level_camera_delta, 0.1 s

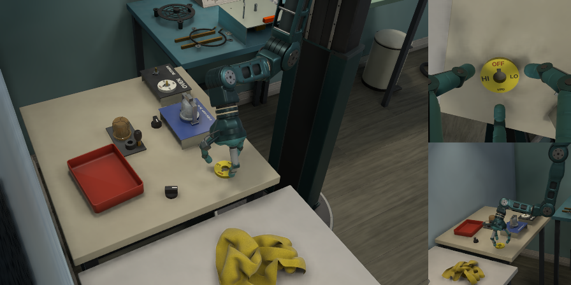R 63 859 881, 0 100 0, -33 0 94, 77, tips 0 -47 152, 41 23 152, -41 23 152. Base. Camera 896, 2 67 75, 100 -4 0

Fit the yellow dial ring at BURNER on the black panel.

R500514500500500500501t500500500i500500500m500500500
